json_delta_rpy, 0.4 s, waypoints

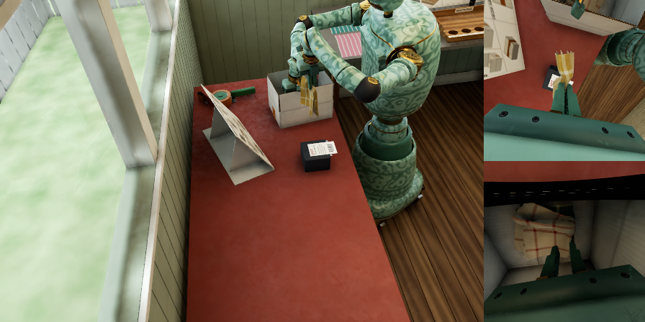R 497 -20 90, 13 -6 -99, 95 30 11, 20. L 451 218 327, 0 0 -100, -99 -13 0, 3. Base. Camera 749 1659 1353, 2 -72 -70, -99 8 -11

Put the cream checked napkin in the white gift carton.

{"right": {"position": {"x": -17.5, "y": -4.1, "z": 12.7}, "rotation": {"roll": -1.1, "pitch": 4.0, "yaw": 12.4}, "grip": 0.14}, "left": {"position": {"x": -0.3, "y": 0.1, "z": -0.3}, "grip": 0.04}, "base": {"forward": 0.2, "left": -0.1, "turn_left": 0.0}}
